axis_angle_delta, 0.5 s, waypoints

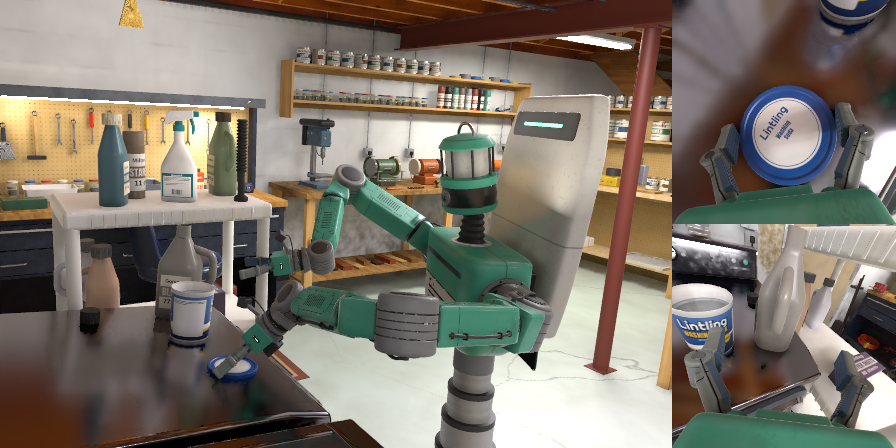R 620 -156 192, 98 -4 -18, -5 -100 -2, 116. L 627 169 68, 66 -19 -73, -33 -94 -6, 106. Base. Camera 535 1350 629, -11 -97 -20, -99 10 5

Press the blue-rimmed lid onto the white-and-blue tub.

right position: -5.8 -0.6 2.0; rotation: -0.01 1.00 0.01 16.6
left position: 0.0 0.0 0.0; rotation: -0.83 0.16 0.54 0.2; gripper: 9.6
base: 0.0 0.0 0.0
